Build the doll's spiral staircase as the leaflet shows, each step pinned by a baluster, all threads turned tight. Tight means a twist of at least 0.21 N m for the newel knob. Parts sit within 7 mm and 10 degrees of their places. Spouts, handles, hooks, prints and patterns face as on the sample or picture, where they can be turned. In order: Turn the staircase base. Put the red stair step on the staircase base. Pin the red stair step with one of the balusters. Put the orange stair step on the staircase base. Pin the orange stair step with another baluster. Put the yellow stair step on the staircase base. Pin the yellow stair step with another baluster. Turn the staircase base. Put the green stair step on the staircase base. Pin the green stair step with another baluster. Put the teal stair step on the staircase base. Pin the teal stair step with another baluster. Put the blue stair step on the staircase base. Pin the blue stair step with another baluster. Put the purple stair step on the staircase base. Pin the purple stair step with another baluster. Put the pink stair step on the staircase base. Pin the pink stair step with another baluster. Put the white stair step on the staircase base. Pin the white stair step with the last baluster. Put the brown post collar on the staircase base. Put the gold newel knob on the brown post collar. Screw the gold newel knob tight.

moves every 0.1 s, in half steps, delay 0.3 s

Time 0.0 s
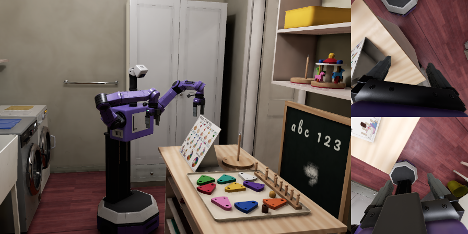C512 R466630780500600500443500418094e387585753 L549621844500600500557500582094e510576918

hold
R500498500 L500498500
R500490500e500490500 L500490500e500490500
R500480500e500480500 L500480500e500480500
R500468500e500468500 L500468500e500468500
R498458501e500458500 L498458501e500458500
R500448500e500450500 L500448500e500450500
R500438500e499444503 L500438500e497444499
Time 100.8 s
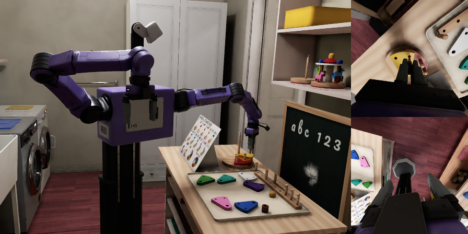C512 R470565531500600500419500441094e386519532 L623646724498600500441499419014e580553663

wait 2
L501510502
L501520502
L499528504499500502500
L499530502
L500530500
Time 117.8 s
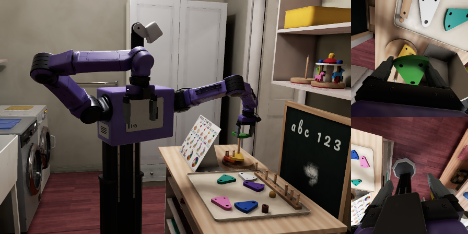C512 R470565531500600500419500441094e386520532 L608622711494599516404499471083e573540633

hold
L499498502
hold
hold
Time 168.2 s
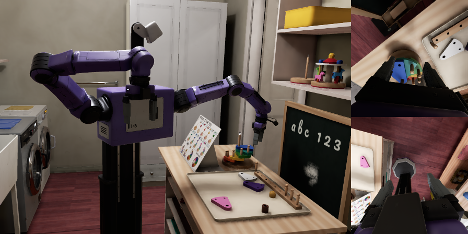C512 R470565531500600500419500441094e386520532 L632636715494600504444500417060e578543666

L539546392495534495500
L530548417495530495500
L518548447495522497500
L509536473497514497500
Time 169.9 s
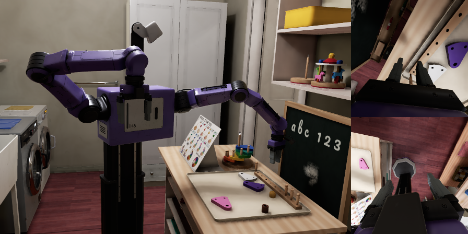C512 R463564529500600500415500448094e380520536 L647651670500600500415500447036e582548644

B507500428
B506500435
B506500447
B504500461
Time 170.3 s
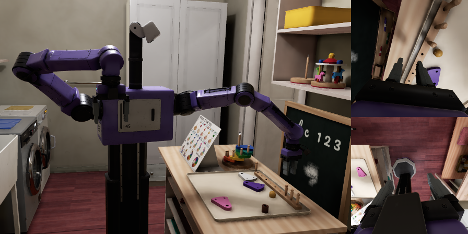C512 R442565526500600500406500466094e362520550 L651650626500600500406500466036e582548614

R502498502 L501500504 B503500478
R505498503 L503500506
L503500507
R504500501
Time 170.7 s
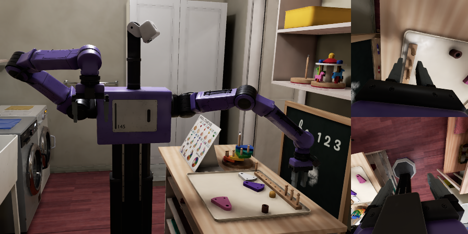C512 R425565526500600500402500481094e351520563 L648650592500600500402500481036e578548592

L500500502
L498498500500498500500
hold
hold
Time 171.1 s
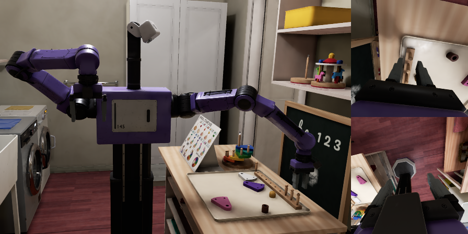C512 R425564527500600500402500483094e350520564 L648651590500600500402500482036e578548590

hold
L498516498
L497532494500502500500
L495546495
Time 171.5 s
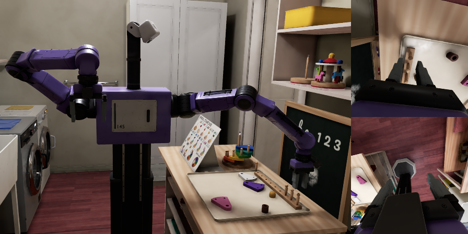C512 R425565526500600500402500483094e350520564 L648650590500600500402500481036e578548590

L497548496
L498550500
L500548500
L500544500
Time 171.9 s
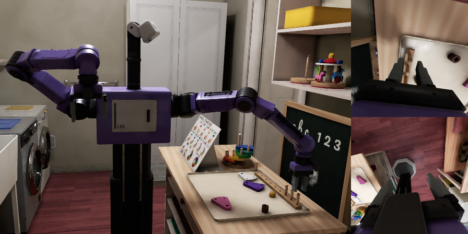C512 R425565526500600500402500482094e350520564 L647655590500600500402500482036e579551590

L500536500
L498524500
hold
hold
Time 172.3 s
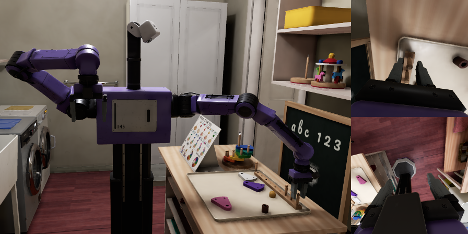C512 R425565526500600500402500482094e350520564 L647663590500600500402500482036e580557591

L500500500
L500500500500500500464
hold
hold
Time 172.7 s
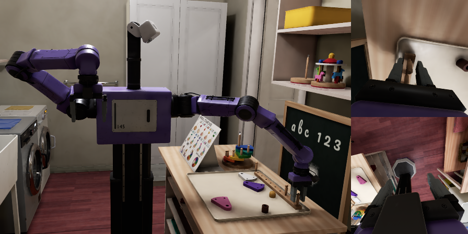C512 R425565526500600500402500482094e350520564 L647666590500600500402500482036e580560591

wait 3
L500482500
L500464502
L502436510
L504418522
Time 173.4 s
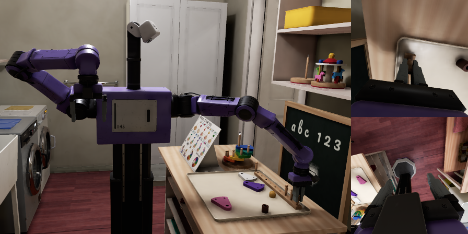C512 R425565526500600500402500482094e350520564 L647666590500600500402500482014e580560591

L509410545502498502500
L513412565
L516416581502496502500
L518420584
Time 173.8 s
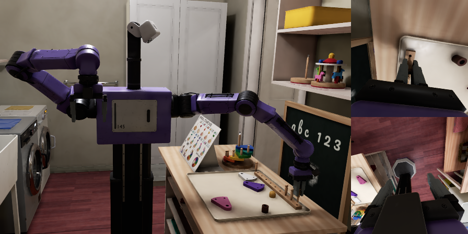C512 R425565526500600500402500482094e351520564 L647657591500600499402500482014e579553591

L518426582502496502500
L514434575
L511448557
L508462541
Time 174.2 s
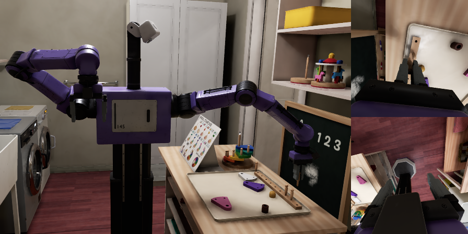C512 R425565526500600500402500482094e351520564 L650642603500600500402500481014e579543596

L504480522
hold
hold
L500500500
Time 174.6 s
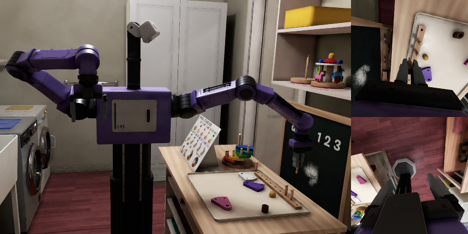C512 R425565526500600500402500482094e351520564 L652632614499600501402499479014e579539601

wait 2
B500500507
B501500519
L500500502 B503500534
L503502504 B504500547
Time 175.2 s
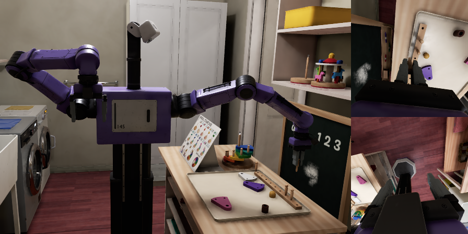C512 R425565526500600500402500482094e350520564 L652631615499600501402499479014e579538601

R504500499 L503502504 B504500557
R504500500 B504500566
L500500504498498500500 B505500573
B505500578
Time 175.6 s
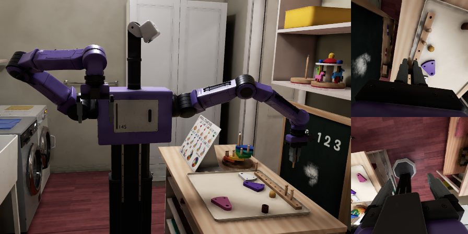C512 R433565524500600500403500474094e356520555 L653631631499600501404500471014e581538611

B506500580
R502500500 L500500502 B505500579
B505500575
R500500500 B505500569
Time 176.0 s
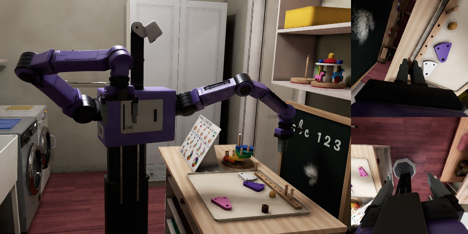C512 R456565520500600500411500455094e374519535 L649632671499600500412499452014e583538637

L498498499 B505500561
L499498497502500501500 B503500550
R496500499 B502500537
L500498496 B501500524
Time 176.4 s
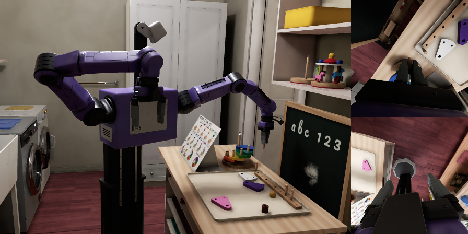C512 R481565522500600500422500437094e397519519 L636632710499600500425499434014e579538663

hold
R497500497 L503498495500502500500
hold
hold
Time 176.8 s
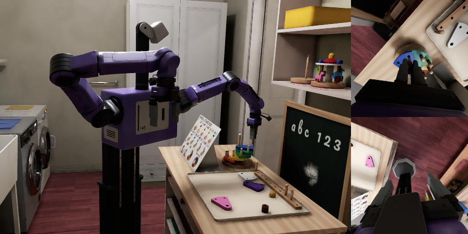C512 R493565525500600500430500428094e410519512 L626632730498600500433499426014e574538676

hold
R499500502
hold
hold
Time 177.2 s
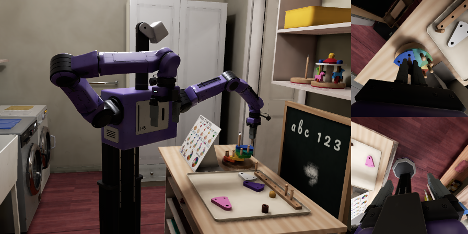C512 R493565525500600500430500428094e410519512 L625631730498600500433499426014e574538676

hold
hold
hold
hold
L497512501
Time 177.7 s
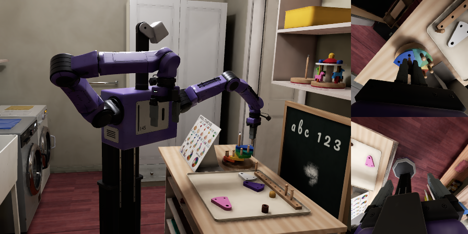C512 R493565525500600500430500428094e410519512 L626631730498600500433499426014e574538676

L497524503
L497534503
L498534504
L497532503
L497530501
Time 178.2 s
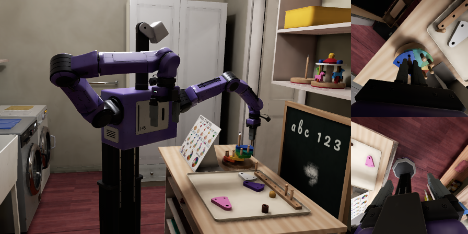C512 R493565525500600500430500428094e410519512 L625634730498600500433499426014e574539676

L498528499
L499528497
L498532499
L500536500497500501500
